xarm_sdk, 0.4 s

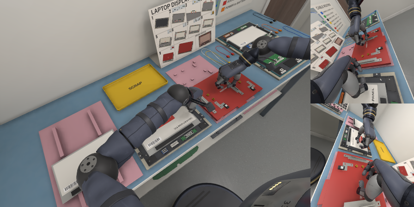R 455 -342 36, -8 10 -99, 44 90 5, 8, tips 17 31 106, 18 64 108, 6 44 73, -10 41 63, -22 40 58. L 460 -163 36, -8 -10 -99, -38 92 -6, 7, tips 17 -31 107, 18 -64 108, 6 -44 73, -10 -41 63, -22 -40 57. Base. Camera 216 185 634, 50 -30 -82, -57 -82 -5
right.set_servo_cartesian([455.2, -341.6, 36.0, 177.1, -6.6, 154.2])
right.set_gripper_position(67)
right.move_thumb(17.3, 31.0, 106.5)
right.move_index(17.7, 63.6, 107.7)
right.move_middle(6.2, 43.6, 73.1)
right.move_ring(-9.6, 40.9, 63.3)
right.move_little(-21.8, 39.8, 57.8)
left.set_servo_cartesian([459.9, -162.9, 36.4, -176.4, -6.5, -157.9])
left.set_gripper_position(66)
left.move_thumb(17.3, -31.2, 106.6)
left.move_index(17.8, -63.8, 107.6)
left.move_middle(6.4, -43.5, 73.2)
left.move_ring(-10.2, -40.8, 62.9)
left.move_little(-22.0, -39.6, 57.4)
base.move(0.0, 0.0, 0.0)

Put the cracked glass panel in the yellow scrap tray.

right.set_servo_cartesian([440.8, -264.1, 36.9, 177.4, -5.5, 133.5])
right.set_gripper_position(64)
right.move_thumb(17.3, 30.8, 106.5)
right.move_index(17.7, 63.2, 107.6)
right.move_middle(6.2, 43.6, 74.0)
right.move_ring(-9.7, 40.0, 65.8)
right.move_little(-21.4, 39.6, 58.8)
left.set_servo_cartesian([446.1, -86.3, 36.9, -176.7, -5.7, -137.1])
left.set_gripper_position(68)
left.move_thumb(17.3, -30.9, 106.0)
left.move_index(17.2, -64.2, 107.4)
left.move_middle(6.4, -43.6, 73.6)
left.move_ring(-10.2, -40.8, 64.9)
left.move_little(-21.2, -39.5, 59.3)
